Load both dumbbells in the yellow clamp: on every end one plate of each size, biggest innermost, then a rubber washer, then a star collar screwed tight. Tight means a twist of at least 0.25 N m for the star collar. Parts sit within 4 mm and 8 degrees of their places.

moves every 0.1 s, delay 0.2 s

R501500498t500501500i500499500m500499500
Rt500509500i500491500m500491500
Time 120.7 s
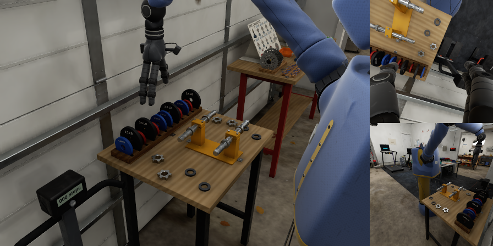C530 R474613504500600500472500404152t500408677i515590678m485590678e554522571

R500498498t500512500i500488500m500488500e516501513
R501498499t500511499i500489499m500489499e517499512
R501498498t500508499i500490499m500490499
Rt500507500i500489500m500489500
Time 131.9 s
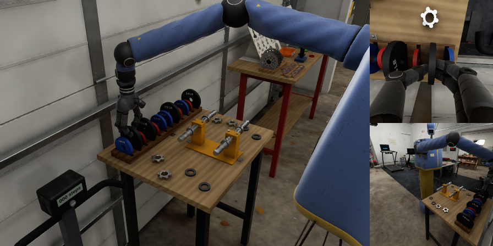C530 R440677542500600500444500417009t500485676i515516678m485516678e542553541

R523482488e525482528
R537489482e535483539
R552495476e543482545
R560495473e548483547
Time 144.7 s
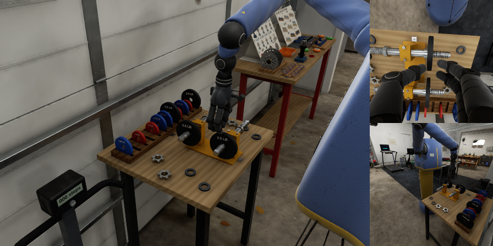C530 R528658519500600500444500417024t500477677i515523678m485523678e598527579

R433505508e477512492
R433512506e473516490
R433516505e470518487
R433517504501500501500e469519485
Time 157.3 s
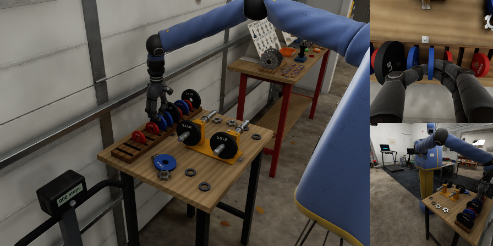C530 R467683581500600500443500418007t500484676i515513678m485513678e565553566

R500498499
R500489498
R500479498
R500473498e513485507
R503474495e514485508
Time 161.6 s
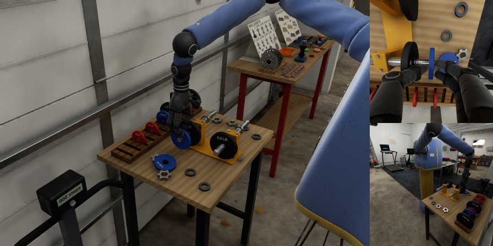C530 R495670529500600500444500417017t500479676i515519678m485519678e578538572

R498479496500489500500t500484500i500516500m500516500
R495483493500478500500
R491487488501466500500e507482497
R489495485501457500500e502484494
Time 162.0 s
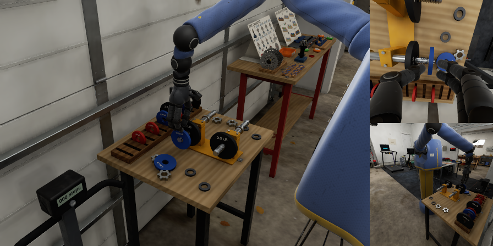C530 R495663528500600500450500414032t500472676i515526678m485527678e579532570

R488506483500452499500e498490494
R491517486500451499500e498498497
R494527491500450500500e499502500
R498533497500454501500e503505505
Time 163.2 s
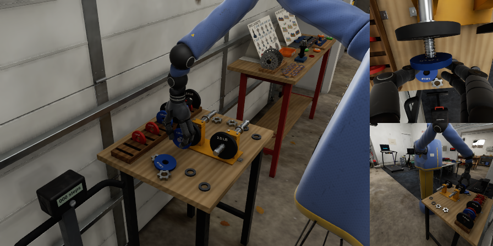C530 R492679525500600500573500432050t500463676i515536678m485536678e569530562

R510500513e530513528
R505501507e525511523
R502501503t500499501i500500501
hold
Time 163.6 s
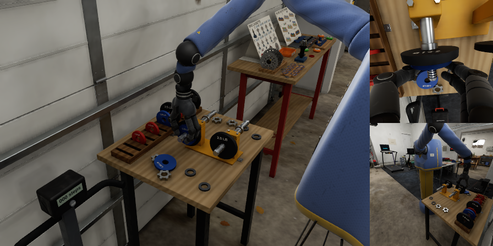C530 R498679533500600499573500432050t500463676i515536678m485536678e577533569

Rt500499501
hold
R499496499t500509500i500491500m500492500
R496487494500501500500t500513499i500487499m500488500
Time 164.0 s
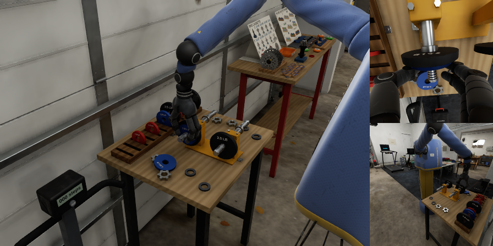C530 R498679533500600500573500432050t500463677i515536679m485536678e577533570

R490477494500505500500t500513499i500486499m500488500
R483472499501510500500t500505498i500495498m500497499
R476474511500518500500t500512496i500490497m500491497
R470478526500528500500t500501500i500498500m500497500e512501509
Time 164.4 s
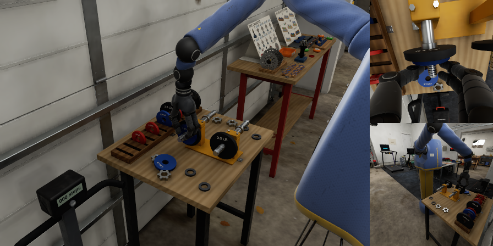C530 R496674532500600500571500429029t500474677i515525678m485526678e578531569

R469486543500536500500t500503500i500497500m500497500e511509512
R472494553500541500500t500506498i500494499m500494499e512517516
R478503559500543500500t500499501i500500501m500501501e512525519
R483508561501543500500t500496502i500503501e513528520
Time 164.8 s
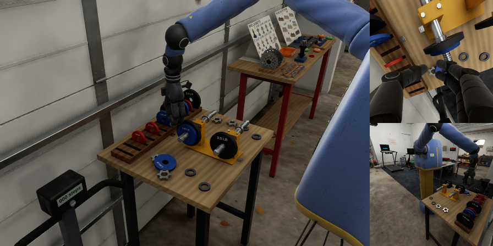C530 R485664543500600500540500408019t500479675i515520677m485521677e576530567

R486513561501541500500e511529518
R488515560502537501500
R490515556502531500500
R492514548501524500500
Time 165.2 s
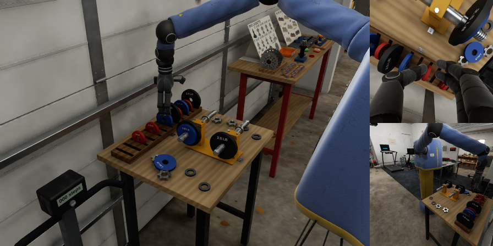C530 R477668572500600499474499403021t500478676i515521678m485521678e576543572

R494513535501516501500
R497513520502509501500
R498509508
R499505501
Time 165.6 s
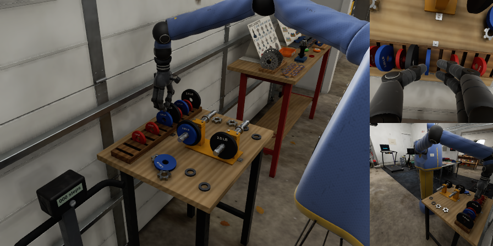C530 R474674590500600499445499416022t500477676i515522678m485521678e574552573

R499502498
hold
R500501498500500500500
hold
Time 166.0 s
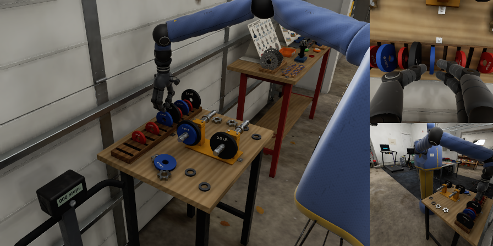C530 R474676592500600500444500417022t500477676i515522678m485521678e574553573

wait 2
R499507498
R499514498
R499517498
R500514499t500503500i500496500m500496500
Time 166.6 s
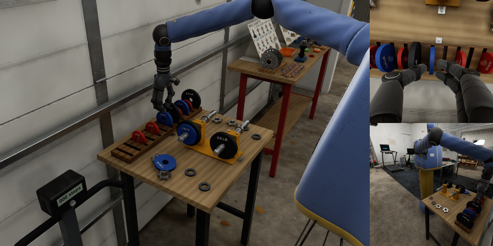C530 R474676592500600500444500417021t500478676i515522678m485521678e573553573

R501510499t500504500m500495500
R502508500t500498501i500496500m500495500
Ri500495500m500495500
Rm500495500
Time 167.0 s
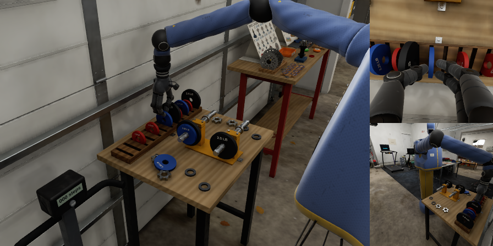C530 R473681591500600501444501417014t500482676i515519678m485519678e572556572

Ri500495500m500495500
Ri500495500m500500499
Ri500495500m500501500
Rt500503499i500498499m500496499
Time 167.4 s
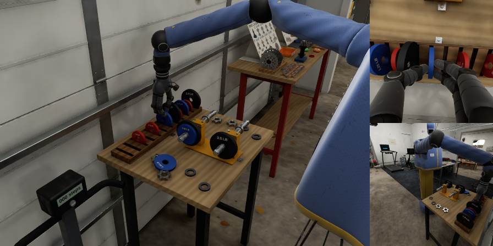C530 R473682591501600501444502417010t500482676i515515678m485514678e571557572

Rt500511496i500492496m500489497
Rt500518492i500486493m500484493
R502502501t500518492i500484493m500483493
R501492501t500518492i500484493m500483493
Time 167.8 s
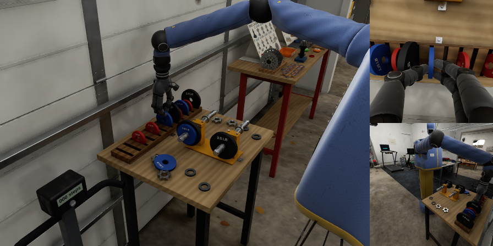C530 R473682591501600502444502417007t500484675i515513678m485513678e571557572

R501482500e515490509
R502476498
R502476491
R503478477
R503480462
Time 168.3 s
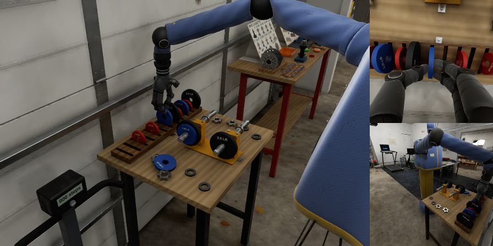C530 R473677591500600500444500417006t500484676i515513678m485513678e573552572

R504480448
R505478440e513487506
R506477435e511486504
R507477434e510486503
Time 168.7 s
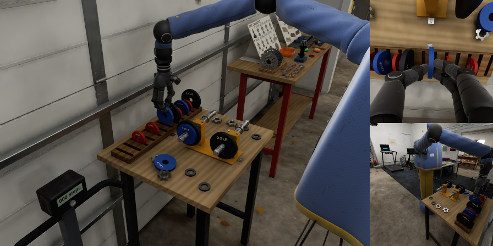C530 R475668574500600501444500417006t500484676i515513678m485513678e576545573

R508477433e510488503
R510478435e509489503
R515481435e510478499
R522485437e512474499
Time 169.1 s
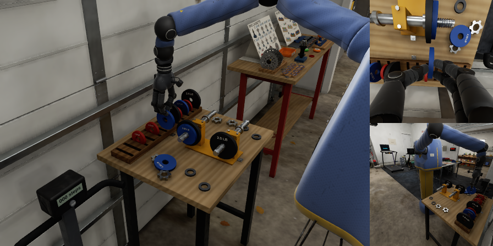C530 R478659548499600501444500417006t500484676i515513678m485513678e575538570

R533494441e519485508
R541504449e524498517
R548514456e527506522
R552519461e527511524
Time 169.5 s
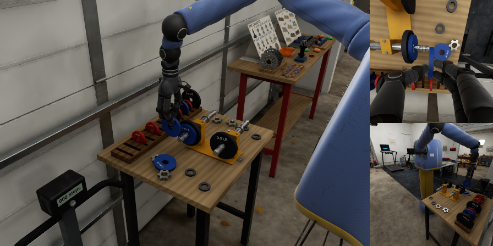C530 R489654523499600501444501417006t500484676i515513678m485513678e576531567

R554522462e526514524
R552523463e523514521
R546521467e520515519
R538517473e519514518
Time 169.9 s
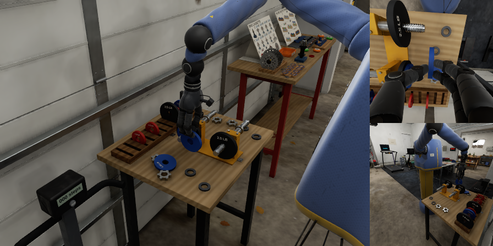C530 R510663507499600501444500417006t500484676i515513678m485513678e579535571

R527511485e522510518
R517506495e525506518
R507501501e525502517
R503500501e523502516
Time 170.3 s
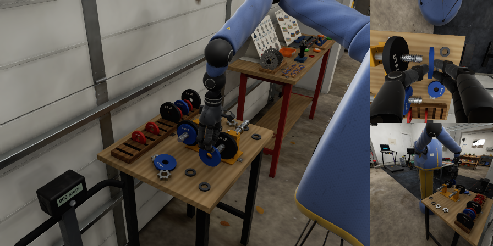C530 R524669498500600501444500417006t500484676i515513678m485513678e579539573

Re522503516
hold
hold
R502497503
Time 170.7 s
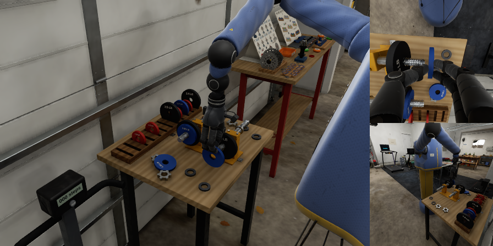C530 R526670498500600500444500417006t500484676i515513678m485513678e580539574

R504496507
R506497510e533498520
R506499510e532499519
R506499508e531501519
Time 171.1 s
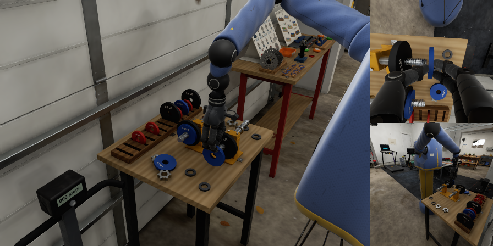C530 R527669501500600500444500417006t500484676i515513678m485513678e583538575

R505500506t500514494i500488495m500487494e530502519
R503500504t500505498i500496498m500495498e527501516
R502500502t500499500i500501500m500501500
Rt500498500i500502500m500502500
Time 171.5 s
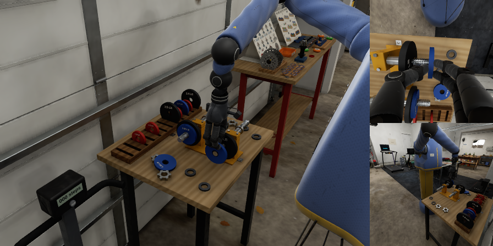C530 R529669504500600500444500417007t500484676i515513678m485513678e587538577

Rt500497500i500503500m500503500
Rt500497500i500503500m500503500
hold
R500499499t500501500i500503500m500504500
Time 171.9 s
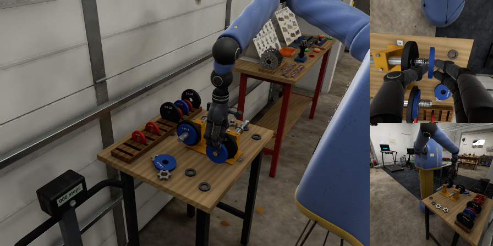C530 R530669505500600500444500417013t500481676i515516678m485516678e587538577

R500492499t500500501
R499484498500499500500t500497501i500505500m500505500
R497480496500492500500t500488501i500513500m500512500
R495482493500483500500t500484500i500516500m500515500
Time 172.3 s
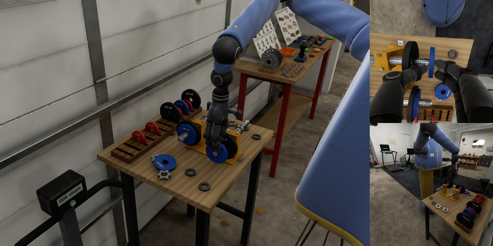C530 R530667505500600500444500417017t500480676i515519678m485520678e588536577

R492487487500471500500e513487503
R489493484500460500500e506488498
R488502483501454500500
R491513485500452500500
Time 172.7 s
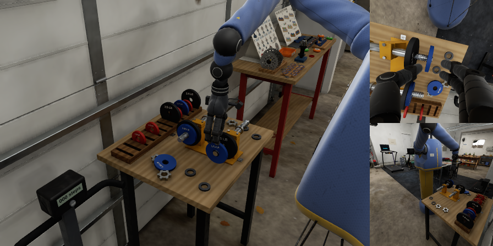C530 R527660502500600500472500404047t500464677i515534678m485534679e585529573

R495523491500451500500e505511508
R498530497500451500500e507514510
R501533501500458500500e510518514
R504533504500467500500e513519516
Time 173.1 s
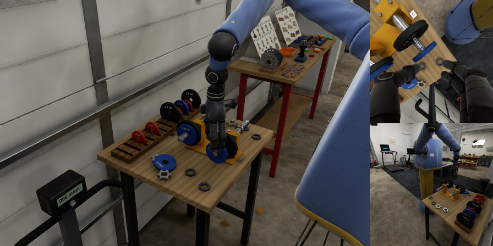C530 R524666497500600500540500408050t500463677i515536678m485535679e578532570

R505526505500481501500
R505517507
R508508512
R511502516501500500500
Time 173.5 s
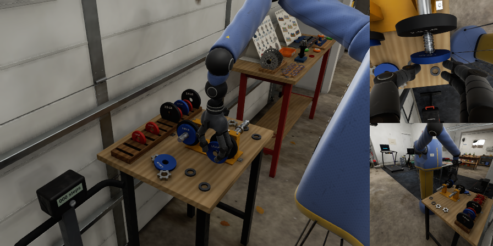C530 R526678499500600500573500432050t500463677i515536678m485535679e578538571

R513500518
R513500518
R511501515i500499500
R508501511
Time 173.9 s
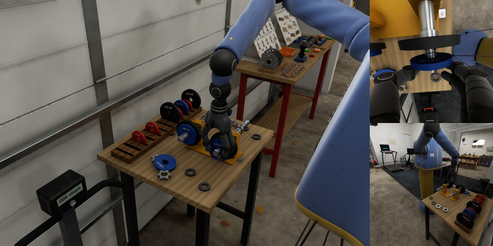C530 R530679506500600500573500432050t500463677i515536678m485535679e585538576

R504501505
hold
hold
R498491496t500504500i500495500m500495500e519492508
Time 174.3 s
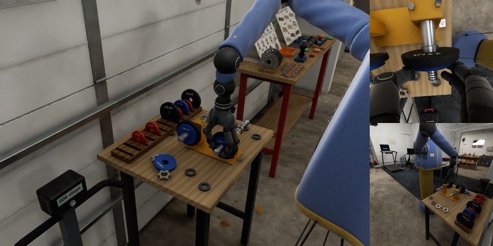C530 R533679510500600500573500432050t500463677i515536678m485535679e588539578

R493481493500501500500t500512500i500488500m500488500e517485504
R482475492500505500500t500505500i500496500m500497500
R472476495500510500500t500509498i500493498m500492498
R459481505500520500500t500516495i500487496m500486496
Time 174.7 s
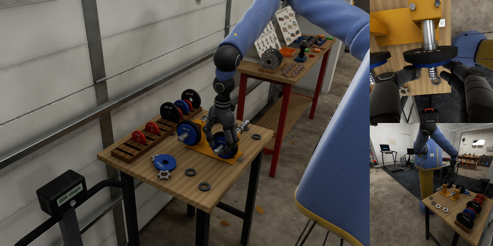C530 R532675509500600500572500431041t500467677i515531678m485531679e588535577

R449488516500528500500t500501500i500499500m500498500
R443496524500532500500t500505499i500495499m500496499e502509505
R443502528500533500500t500495503i500502502m500503502e499513504
R444506530500533500500t500502500i500498500m500498500e497516504
